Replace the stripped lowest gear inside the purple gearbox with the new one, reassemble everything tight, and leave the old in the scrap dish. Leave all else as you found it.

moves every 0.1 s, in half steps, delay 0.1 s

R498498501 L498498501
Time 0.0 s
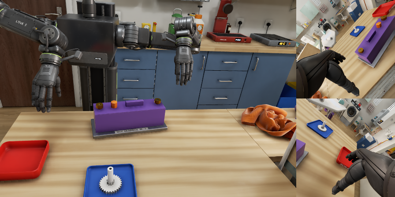C528 R428589402500600500498500400081t513490603i518589604m503590605r489590602l476588586e360532457 L532579445500600500502500600080t513510603i518411604m503410605r489410602l476412586e558566532

hold
Li501500500r500509501l500502501
L497498504m501500500r500536496l502520506
L497498504i502500500m502500500r502553473l505545497
Lr502542457l506551473
Lr502518463l503530461
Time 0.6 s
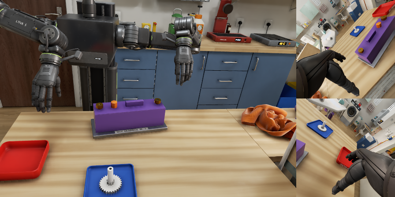C528 R428589402500600500498500400081t513490603i518589604m503590605r489590602l476588586e360532457 L532579445500600500502500600080t513510603i519411604m504410605r489448595l478436591e558566532

Lr501503482l502509469
Ll500500489
Lr500500496l500500496
hold
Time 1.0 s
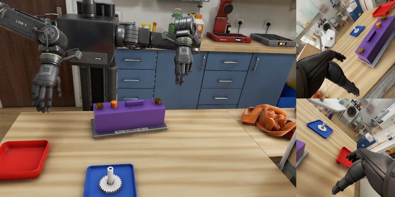C528 R428589402500600500498500400081t513490603i518589604m503590605r489590602l476588586e360532457 L532579445500600500502500600080t513511603i520411604m505410605r492467559l482468552e558566532

Ri501500500r500491501l500498501
Rm501500500r500464495l502480506
Ri502500500m502500500r502447472l505455497
Rr502458456l506449473
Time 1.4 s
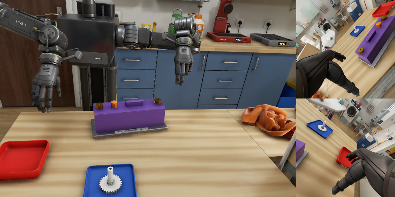C528 R428589402500600500498500400081t513490603i518589604m504590605r489575603l477581589e360532457 L532579445500600500502500600080t513511603i520411604m505410605r492467556l482467550e558566532

Rr502482464l503470461
Rl502491469
Rl500500489
Rr500500496l500500496
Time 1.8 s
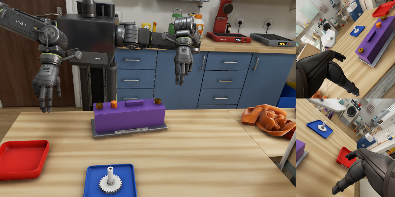C528 R428589402500600500498500400081t513489603i520589604m505590605r491533560l482533554e360532457 L532579445500600500502500600080t513511603i520411604m505410605r492467556l482467550e558566532

R497494504r500501497l500500498 L498494501
R497480504e500482500 L498480501e499482498
R497462504r500500499e500464500 L498462501e500462500
R497444502e502448499 L497442504e501446497
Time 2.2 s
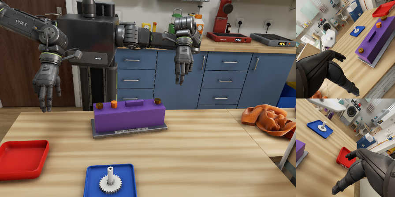C528 R428588402500600500498500400081t513489603i520589604m505590605r492534556l482532550e360531457 L532578445500600500502500600080t513511603i520411604m505410605r492467556l482467550e558566532

R497432502e501442502 L497432504e500440496
R498436501e503444501 L497436504e500444496
R499440503e502448499 L498442501e500446496
R499446503e502448499 L498444501e501446497
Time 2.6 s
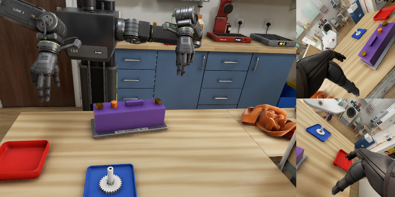C528 R428578402500600500498500400081t513489603i520589604m505590605r492534556l482532550e360522458 L532568445500600500502500600080t513511603i520411604m505410605r492467556l482467550e558557531

R499454503e501450497 L498452501e501446502
R497468502e503460496 L497466504e500456504
hold
hold
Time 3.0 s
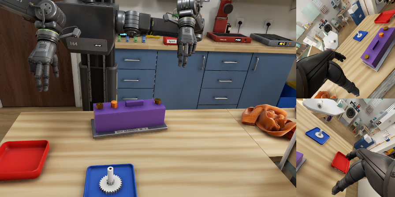C528 R428571402500600500498500400081t513489603i520589604m505590605r492534556l482532550e360514457 L532560445500600500502500600080t513511603i520411604m505410605r492467556l482467550e558548531

hold
hold
B501501502
B504505512
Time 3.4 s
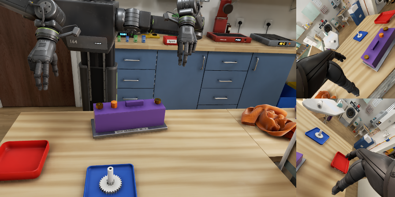C528 R428570402500600500498500400081t513489603i520589604m505590605r492534556l482532550e360513457 L532560445500600500502500600080t513511603i520411604m505410605r492467556l482467550e558547532

B510511529
B517518546
B521524559
B523528566
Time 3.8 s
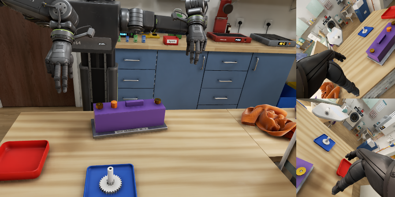C528 R446570398500600500508500400081t513489603i520589604m505590605r492534556l482532550e371513448 L546559451500600500492500600080t513511603i520411604m505410605r492467556l482467550e563547538

B524528568
B523525563
B519521553
B513516538
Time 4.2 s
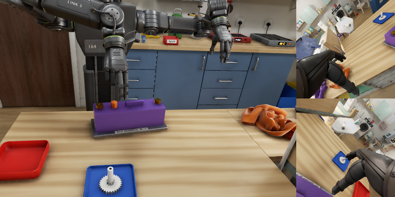C528 R487570394500600500527500404081t513489603i520589604m505590605r492534556l482532550e401513429 L574560465500600500473500596080t513511603i520411604m505410605r492467556l482467550e573547554

B507508521
hold
hold
L493496499
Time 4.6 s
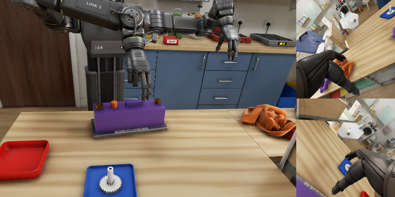C528 R497570395500600500532500405081t513489603i520589604m505590605r492534556l482532550e414513424 L581560471500600500468500595080t513511603i520411604m505410605r492467556l482467550e576547561

hold
hold
hold
hold
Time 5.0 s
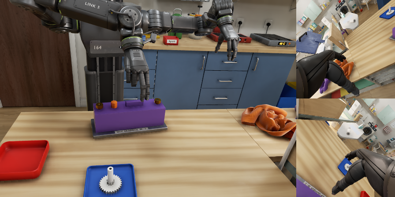C528 R497570395500600500532500405081t513489603i520589604m505590605r492534556l482532550e414513424 L581560470500600500468500595080t513511603i520411604m505410605r492467556l482467550e576547561

hold
R484506512500482500500t500503501i500494501m500497500 L476504490500502500500t500497501i500506501m500503500
R473516525500460500500t500509501i500488501m500491500 L457512476500504500500t500491501i500512501m500509500
R454530540500434500500t500512501i500486500m500488500e455514493 L426522454500508500500t500488501i500514500m500512500e517490461
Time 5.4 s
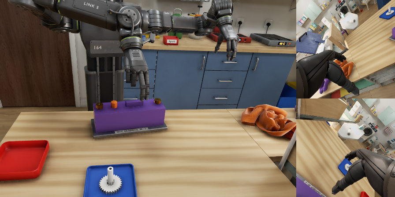C528 R496571396500600500536500407081t513491604i520585605m505588605r492534556l482532550e413513424 L579560470500600500468500595080t513509604i520415605m505412605r492467556l482467550e576547560

R438538549500416500500t500512500i500489500m500488500e392530492 L401528439500512500500t500488500i500511500m500512500e523480443
R428542556502404499500t500511500i500488500m500488500e381542496 L386530431499514498500t500489500i500512500m500512500e525466431
R426544560501398497500t500512500i500488500m500488500e381552500 L382534429500514500500t500488500i500513500m500512500e525446422
R429544561501398497500t500513500i500490500m500488500 L379536428500514500500t500487500i500511500m500512500e520430409
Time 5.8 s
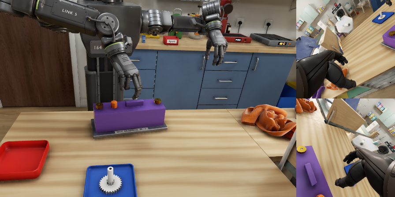C528 R487577403499600500574500433051t513506605i520568605m505572605r492534555l482532550e398517423 L564565460500600500474500597050t513494605i520432605m505428605r492467556l482467550e579544553

R432540559501402497500t500510500m500495500 L379536428498512501500t500489500i500505500m500507500e515412400
R444534548502418499500t500503500m500495500 L379536428498512501500t500497500i500502500m500505500
R456526536502438499500m500499500 L380536430498512501500t500497500m500504500
R473516522502464499500t500509498i500495499m500494499r500500499l500501499 L381536427498514501500t500492498i500506499m500505499r500500499l501500499e477400361
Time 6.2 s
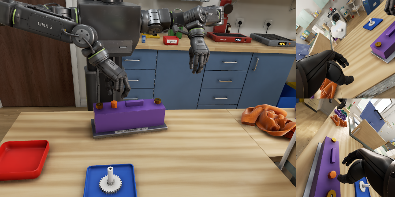C528 R477583412500600499598500478032t513516605i520560605m505563605r492534555l482532550e382524424 L545571448501600500481500598031t513483605i520440605m505438605r492467556l482467550e582531537

R486508512502482499500t500502500i500499500m500498500r500501500l500501500 L381536427498514501500t500499500i500501500m500501500r500499500l501500500e460402352
Rt500508499i500497500m500496499 L381536427498514501500t500501500i500499500e447416349
Rt500497500i500502500m500501500r500500501 L379536428498514501500e437440347
Rt500497500i500502500 L380536430498514501500t500501500e434464354
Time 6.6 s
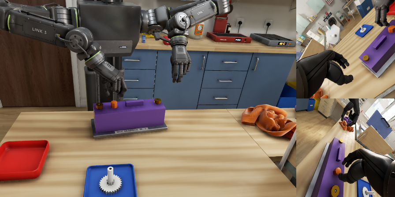C528 R475585414501600500599499490023t513522604i520558605m505559605r492534555l482533550e379527425 L526577436501600501488500599027t513481604i520441605m505440605r492466556l482467550e577515514

L387534433498514501500e431484365
L407526445499512503500
L429520460499508503500
L459510477
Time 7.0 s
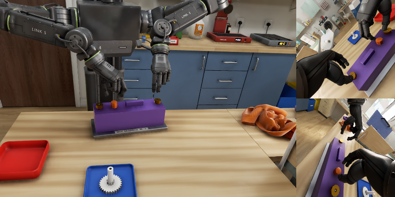C528 R474585414501600500599499490029t513518604i520560605m505560605r492534556l482533550e378527425 L509582425501600501496499600028t513481604i520440605m505440605r492466556l482467550e566510492

L479504491
hold
hold
hold
hold
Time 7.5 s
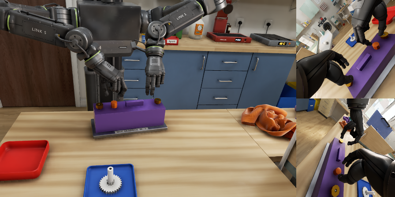C528 R475585414501600500599499490029t513518604i520560605m505560605r492534556l482533550e378527425 L505583423500600500497500600028t513481604i520440605m505440605r492466556l482467550e562510487

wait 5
R499498503
R498498505
hold
hold
L499498503
hold
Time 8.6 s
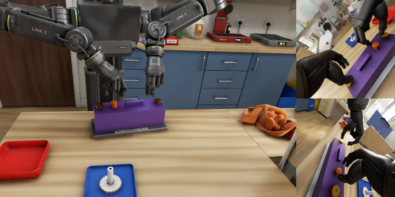C528 R474585414501600500599499490029t513518604i520560605m505560605r492534556l482533550e378527425 L505583423500600500497500600028t513481604i520440605m505440605r492466556l482467550e562510487

hold
L499482503
L499464503
L499438503
L499424503
L499428503
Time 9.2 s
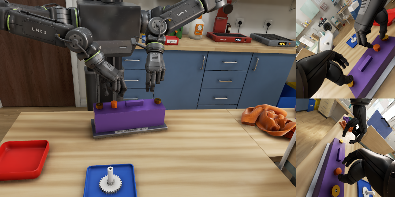C528 R474585414501600500599499490029t513518604i520560605m505560605r492534556l482533550e378527425 L505579423500600500497500600028t513481604i520440605m505440605r492466556l482467550e562508488

L499444503e501482518
L501468502
L501484502
hold
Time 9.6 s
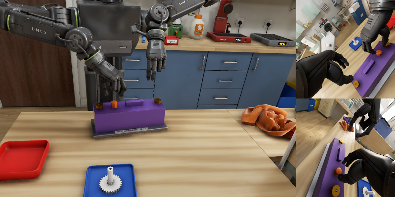C528 R474585414501600500599499490029t513518604i520560605m505560605r492534556l482533550e378527425 L505569423500600500497500600028t513481604i520440605m505440605r492466556l482467550e562503492

hold
hold
hold
L504498503
L515494503498498497500
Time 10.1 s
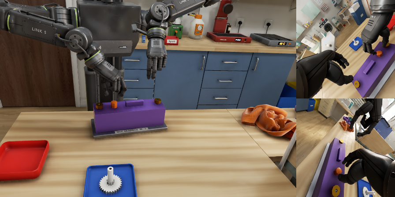C528 R474585414501600500599499490029t513518604i520560605m505560605r492534556l482533550e378527425 L505568423500600500497500600028t513481604i520440605m505440605r492466556l482467550e562503492

L533488502497494495500e506490519
L555480504495490491500e508484535
L577472507494484490500e512478550
L596462512493480488500e516478565
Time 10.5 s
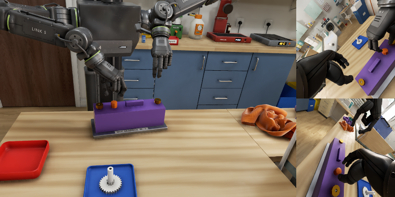C528 R474585414501600500599499490029t513518604i520560605m505560605r492534556l482533550e378527425 L511566423503600499493502600028t513481604i520440605m505440605r492466556l482467550e563502495

L614454519490476487500e519478579
L629448529490474487500e520480592
L639446539489470488500e522486605
L646444551490468490500e521494614
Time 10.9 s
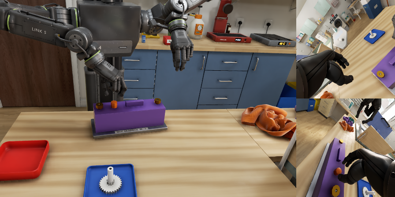C528 R474585414501600500599499490029t513518604i520560605m505560605r492534556l482533550e378527425 L530559426510599494481507598028t513481604i520440605m505440605r492466556l482467550e566499508

L646448564490466494500e522508621
L641454575490468499500e522524625
L628464581490470506500e522540625
L612480584488474511500e521558619
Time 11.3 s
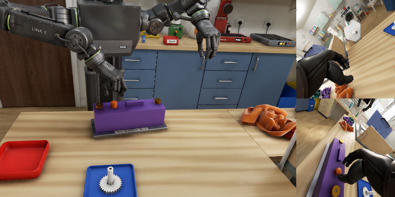C528 R474585414501600500599499490029t513518604i520560605m505560605r492534556l482533550e378527425 L554551436513599490464514592028t513481604i520440605m505440605r492466556l482467550e571500528

L591496580488480516500e521576607
L566512568488486520500e522594588
L544528553490490526500e522604568
L524542535492494530500e523608545
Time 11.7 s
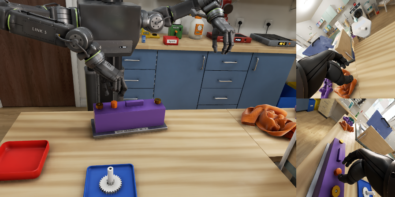C528 R475585415501600500599499490029t513518604i520560605m505560605r492534556l482533550e378527425 L569550448505599484452516586028t513481604i520440605m505440605r492466556l482467550e575512547

L504554516493498532500e521606518
L482558496494504531500e523604496
L458558478495512528500e524598470
L435550463498520524500e523594448
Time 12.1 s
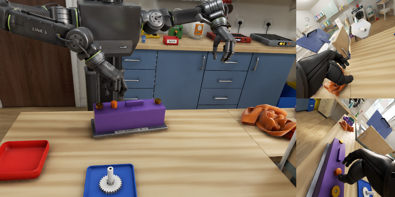C528 R475585415501600500599499490029t513518604i520560605m505560605r492534556l482533550e378527425 L569559450487597480449511585028t513481604i520440605m505440605r492466556l482467550e578529552

Re503500501 L417542450499528519500e523580430
L402532445501532513500e521562415
Re500498500 L395522444503534505500e516538406
L392516446503536498500e512516399
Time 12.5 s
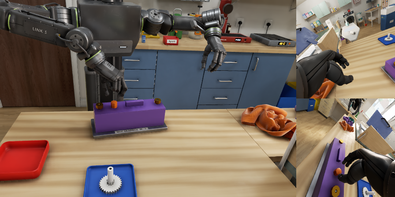C528 R475585414501600500599499490029t513518604i520560605m505560605r492534556l482533550e378527425 L556566442474595483461506592028t513481604i520440605m505440605r492466556l482467550e582543543

Re500502500 L396508453505536493500e507498402
R498498501e502502499 L402504461506536485500e503480407
Re502500499 L412502469506532483500e498468414
L424500476506530478500e494458423
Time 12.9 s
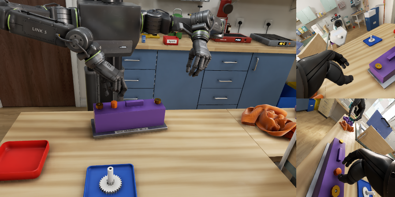C528 R475585414501600500599499490029t513518604i520560605m505560605r492534556l482533550e378527425 L539568434475596491481504598028t513481604i520440605m505440605r492466556l482467550e583544527

L437500482506526478500e490450434
L452500488505522476500e488452442
L464500493505518476500e488450454
L474498494503514477500e487454461
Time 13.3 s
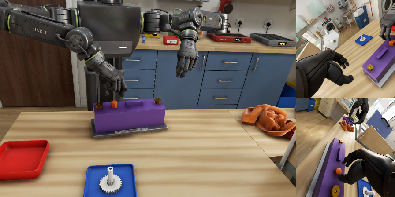C528 R475585414501600500599499490029t513518604i520560605m505560605r492534556l482533550e378527425 L530569431487599497496503600028t513481604i520440605m505440605r492466556l482467550e582537516

L482498496504510479500e490460469
L487498498503508485500e489466476
L493498499503504489500e494476485
L496498500501502493500
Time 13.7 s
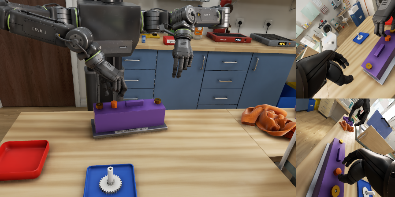C528 R475585414501600500599499490029t513518604i520560605m505560605r492534556l482533550e379527425 L527569430498600500502500600028t513481604i520440605m505440605r492466556l482467550e580530511

hold
hold
hold
L483508498
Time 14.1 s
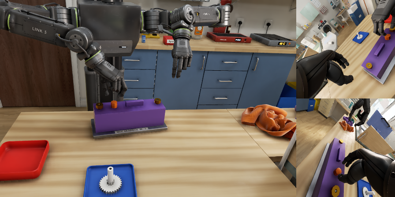C528 R475585414501600500599499490029t513518604i520560605m505560605r492534556l482533550e379527425 L527568430500600500502500600028t513481604i520440605m505440605r492466556l482467550e579528510

L466522492500498500500
L440540483500496500500
L420554476500494500500e468500415
L412560474500494500500
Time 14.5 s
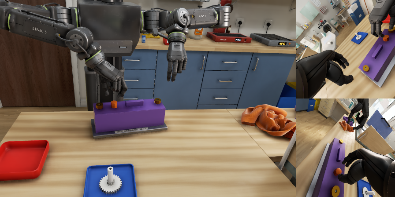C528 R475585414501600500599499490029t513518604i520560605m505560605r492534556l482533550e379527425 L521573429500600500501500600028t513481604i520440605m505440605r492466556l482467550e578528505

L412558474500494500500
L427548481
L446534487
L471520493500498500500
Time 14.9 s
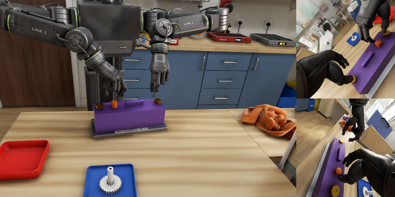C528 R474585414501600500599499490029t513518604i520560605m505560605r492534556l482533550e379527425 L508582424500600500498500600028t513481604i520440605m505440605r492466556l482467550e572529490

L487508498
hold
hold
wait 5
R501520502498500501500 L499524503498500501500
